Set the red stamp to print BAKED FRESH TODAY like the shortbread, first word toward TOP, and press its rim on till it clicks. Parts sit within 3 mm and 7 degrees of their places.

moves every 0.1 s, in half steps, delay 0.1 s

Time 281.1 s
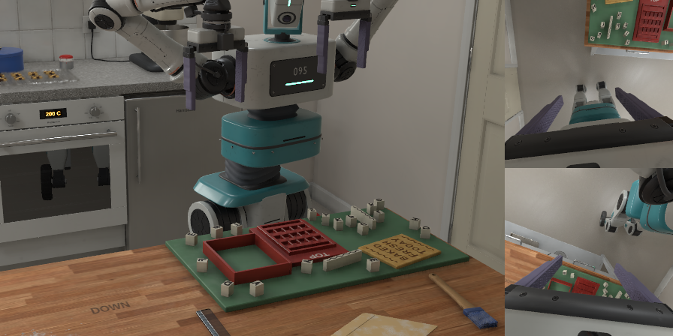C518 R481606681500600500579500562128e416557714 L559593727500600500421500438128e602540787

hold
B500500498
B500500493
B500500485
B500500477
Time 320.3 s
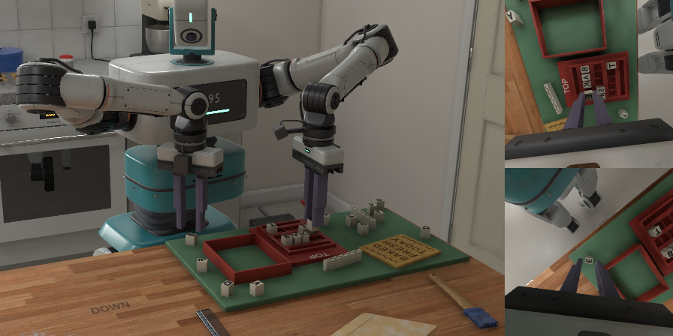C518 R471659621501600500593499463032e408576582 L536655623500600500457500590020e572571686

R500500500
R500502500 L502502499
R499512498500502500500 L501512497
R497522499501504502500 L499524498
R500524500 L499528498
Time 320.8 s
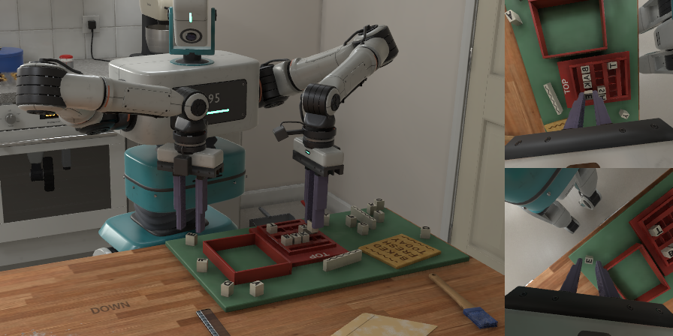C518 R471661621500600500593500462032e409578582 L536657623500600500457500590020e572572685

R502520499 L498524501
R500514500 L500518500
R498510501497500499486 L500512500500500500503
hold
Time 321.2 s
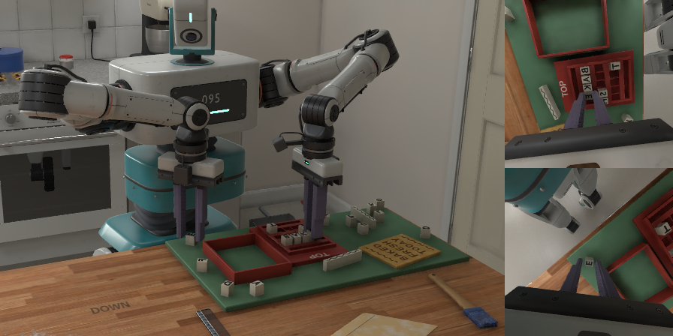C518 R471664621500600500592500461032e410579581 L536662623500600500457500590020e572574685

R500500500500500500500 L500502500
hold
R502494499 L500496500
R502470499e493480508 L500474500
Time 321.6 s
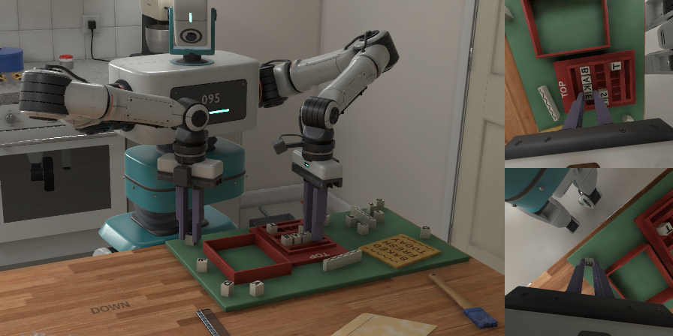C518 R471665621500600500592500461019e410579581 L536662623500600501457500590023e572574684

R503444501e489468513 L501452502
R511440503500504500500e498470513 L509464513499510498500
R524454503500510500500e516474509 L521488527500522500510
R550476505500520500500e549478508 L540500551500542500500
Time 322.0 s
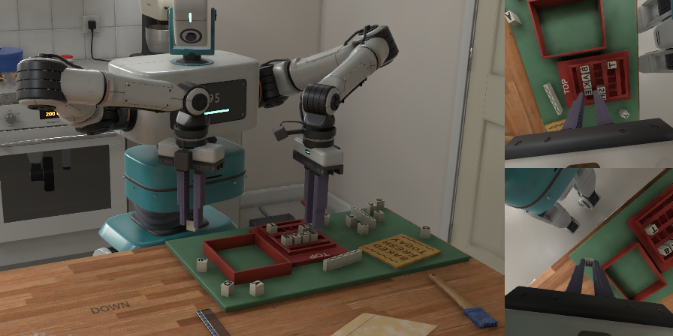C518 R472655621500600500592500460019e409574583 L536656624501600500460500592023e573571687

R573494509500528500500e574482506 L558500576500562500500
R585500512500532500500e588486512 L571500591500574500500
R591500511500534500500e591488518 L575500599500580500500
R594500511500536500500e588490521 L575500599502584499500
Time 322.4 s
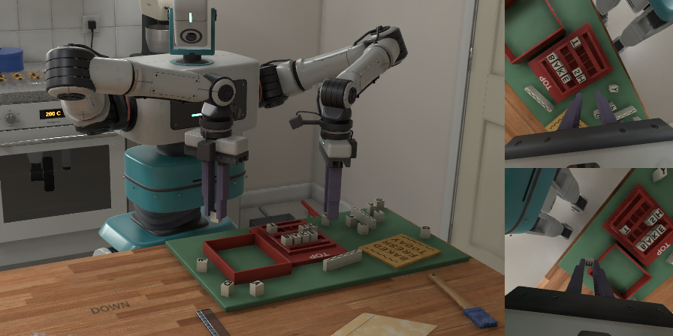C518 R486652623500600500582500443019e423570585 L548655639500600499502501600033e582575705

R594500511499536498500e584494526 L576500600502584499500
R594500511499534498500e578498529 L576500602502584499500
R592500512501534497500e576502532 L576500600502582499500
R587502511501534497500e570504533 L570500594502578499500
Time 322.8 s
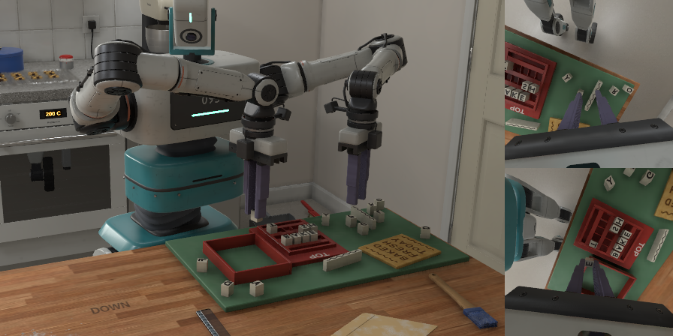C518 R507652626499600500564500423019e443568591 L565655661500600499562501579033e588584734

R578502506499530498500 L562502583504570498500
R556502504499520498500 L546504562504550498500
R533506503499512498500 L530506536502530499500
R514514501 L513512516502514499500
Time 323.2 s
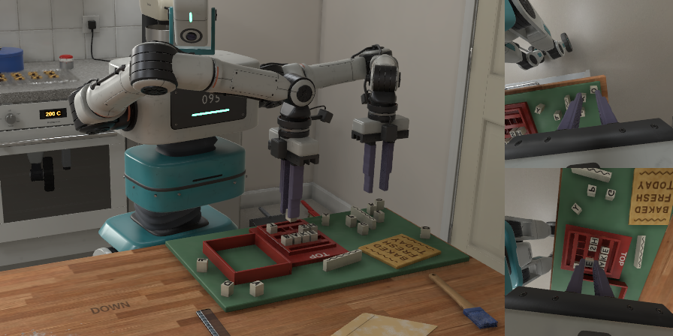C518 R525653628499600500544500410019e458570599 L579656680500600499593500537033e584596756

R504518500 L505518504502504499500
R500512500
L500504500
hold
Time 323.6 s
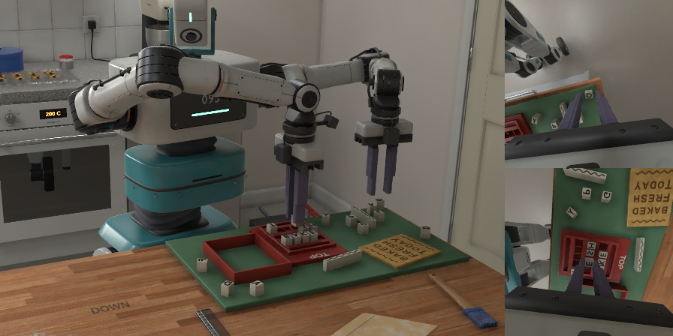C518 R526655628500600500543500410019e459571599 L580659681500600500594500533033e584596756

hold
R499514498 L500512500500498500500
R499526498 L500522500500496500500
R499528498 L500524500
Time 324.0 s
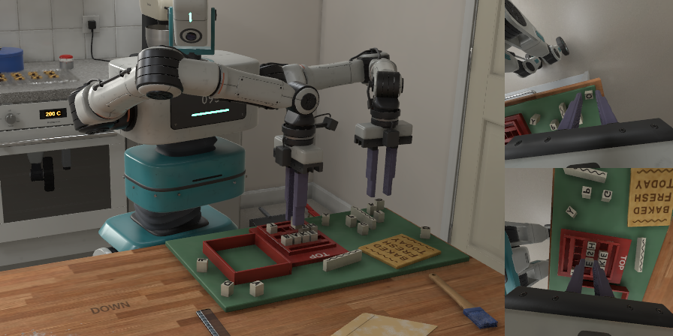C518 R526658628500600500543500410019e459573598 L580661681500600500594500534033e584597756

R500522500 L500520500
R500518500 L500514500
R500514500500502500503 L500508500500500500486
L500504500
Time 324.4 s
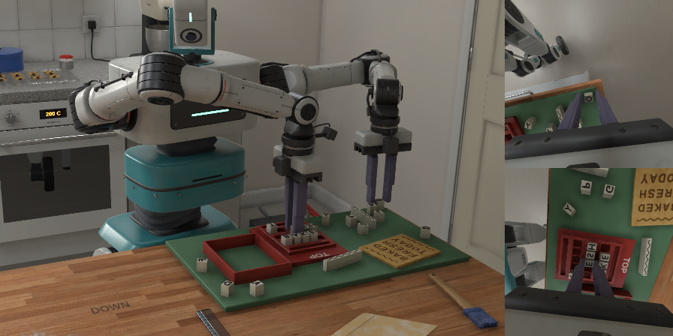C518 R526662628500600500543500410019e460574598 L580664681500600500594500535033e584597756

hold
hold
R500496500 L500496500
R500474500 L500470500
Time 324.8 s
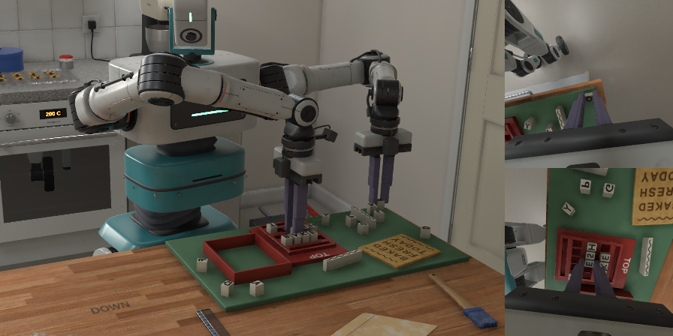C518 R526662628500600500543500410022e460575598 L580664681500600500594500535020e584598756

R499452498500498500500 L497442499
R494464489500488500500 L489440492500508500500
R485488476500474500510 L476454481500518500500
R473500453500452500500 L455476463500532500500e510462459
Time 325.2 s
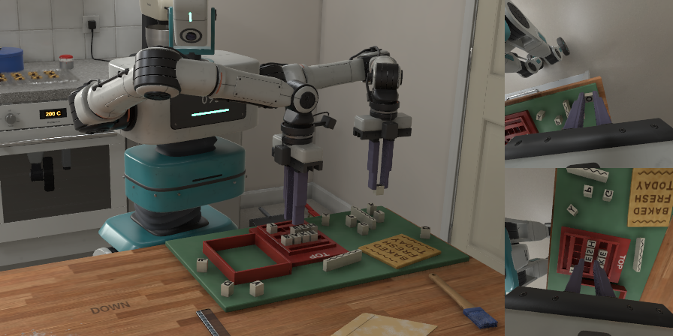C518 R524655625500600500552500414022e456572597 L577653679500600500596500528020e585594754

R463500434500432500500 L434494449500544500500
R454500420500420500500e440516459 L423500439500554500500
R451500415501412502500 L415500434501560502500
R450500413501408502500 L412500431501560502500
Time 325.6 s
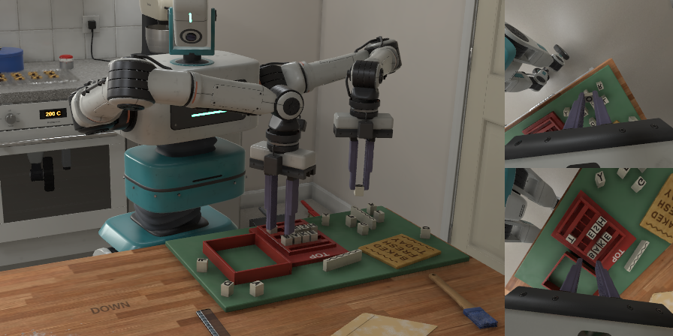C518 R516655611501600500586499450032e447575590 L563652668501600500600499495020e587587742

R452500412500408500500 L412500431498560501500
R450502413498408501500 L413500430498562501500e489470393
R450500413498408501500 L413500430499562503500e478472390
R452500412498408501500 L413500430499560503500e472482391
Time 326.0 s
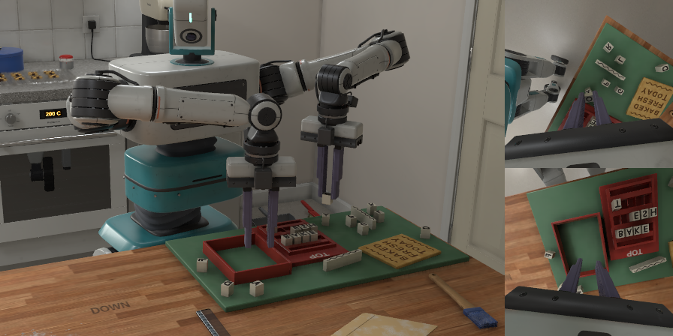C518 R505656592500600500598500518032e432581582 L544652653501600501586500449020e586578718

R450500413498408501500 L414500432498560501500e466488396
R454500420500414500500 L419500436498556501500e461494405
R460500428500424500500 L427500443498550501500e462500419
R472502447498444501500 L449504459498536501500e472506442
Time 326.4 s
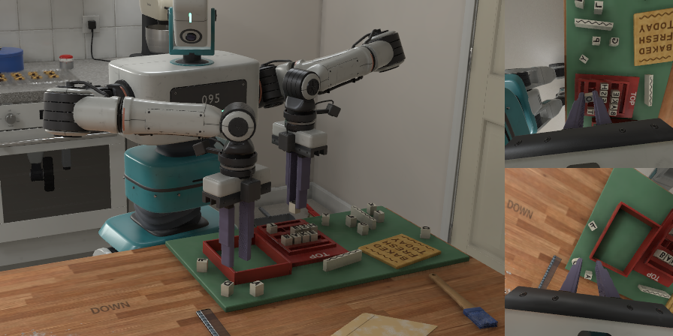C518 R493656571501600501561499579032e418587579 L523652637501600501552500415020e576575690

R481506469498464501500 L469508476498522501500e482504466
R493514486498482501500 L488514490499510503500
R498518496 L496518497
R501512502 L502512499
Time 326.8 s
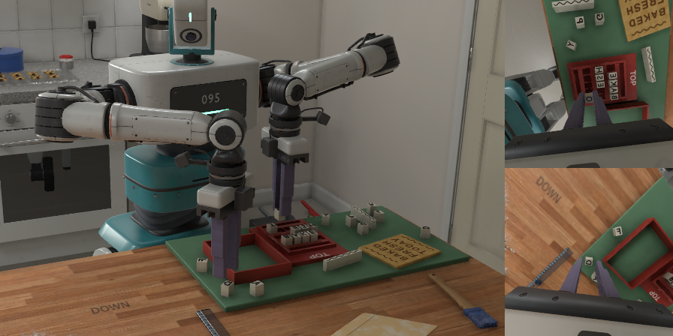C518 R491658567500600500547500588032e417589578 L519655634500600500543500410020e574577685

R501504502
hold
hold
R502512499500498500500 L503514501
